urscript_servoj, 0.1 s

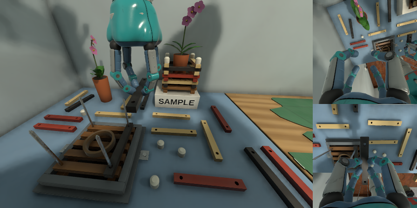R joints 105 44 -94 119 101 -69 -103, 352 -91 159, 1 0 -100, -97 -26 -1, 20, tips 0 -17 122, 17 0 122, 0 17 123, -17 0 122. L joints 111 28 -80 55 -70 98 -38, 537 62 328, 0 0 -100, 0 -100 0, 43, tips 0 28 123, 28 0 123, 0 -28 123, -28 0 123. Torso joints 433. Base. Head -25 33. Camera 158 -38 246, 76 -35 -54, -42 -91 0
servoj([1.8308, 0.7693, -1.6354, 2.0805, 1.7545, -1.2034, -1.7921]) # right
rq_move(214) # right
set_thumb([0.000, -0.017, 0.122]) # right
set_index([0.017, 0.000, 0.122]) # right
set_middle([0.000, 0.017, 0.123]) # right
set_ring([-0.017, 0.000, 0.122]) # right
servoj([1.9442, 0.4800, -1.4044, 0.9583, -1.2146, 1.7171, -0.6718]) # left
rq_move(167) # left
set_thumb([0.000, 0.028, 0.123]) # left
set_index([0.028, 0.000, 0.123]) # left
set_middle([0.000, -0.028, 0.123]) # left
set_ring([-0.028, 0.000, 0.123]) # left
set_torso([0.433])
set_base([0.000, 0.000, 0.0000])
set_head([-0.4357, 0.5749])

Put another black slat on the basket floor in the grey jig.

servoj([1.8644, 0.6211, -1.6055, 1.9330, 1.8032, -1.2220, -1.7876]) # right
rq_move(244) # right
set_thumb([0.000, -0.003, 0.115]) # right
set_index([-0.003, 0.000, 0.112]) # right
set_middle([0.000, -0.004, 0.110]) # right
set_ring([0.004, 0.000, 0.111]) # right
servoj([1.9451, 0.4794, -1.4042, 0.9564, -1.2143, 1.7180, -0.6724]) # left
rq_move(166) # left
set_thumb([0.000, 0.029, 0.123]) # left
set_index([0.029, 0.000, 0.123]) # left
set_middle([0.000, -0.029, 0.123]) # left
set_ring([-0.029, 0.000, 0.123]) # left
set_base([0.000, 0.000, -0.0004])
set_head([-0.4340, 0.5741])
